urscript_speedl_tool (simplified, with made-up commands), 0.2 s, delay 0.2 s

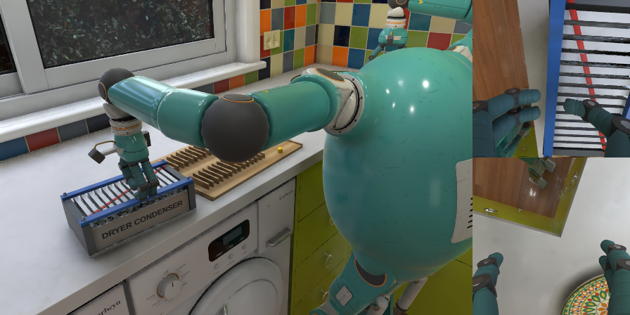R 516 324 1287, -1 100 0, -90 -1 43, 126, tips 0 -75 146, 12 74 147, -12 74 147. L -223 420 684, 1 100 1, -63 0 78, 27, tips 0 23 131, 12 -20 131, -12 -20 130. Base. Camera 525, -1 45 89, 100 3 0

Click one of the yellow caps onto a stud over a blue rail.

right: speedl(in_tool([0.000, 0.000, 0.000, 0.00, 0.00, 0.00]), a=5)
right: rq_move(0)
right: set_thumb([0.000, 0.000, 0.000])
right: set_index([0.000, 0.000, 0.000])
right: set_middle([0.000, 0.000, 0.000])
left: speedl(in_tool([-0.180, 0.044, -0.015, 0.01, 0.02, 0.00]), a=5)
left: rq_move(206)
left: set_thumb([0.000, 0.000, 0.000])
left: set_index([0.000, 0.000, 0.000])
left: set_middle([0.000, 0.000, 0.000])
set_base([0.000, 0.000, 0.00])
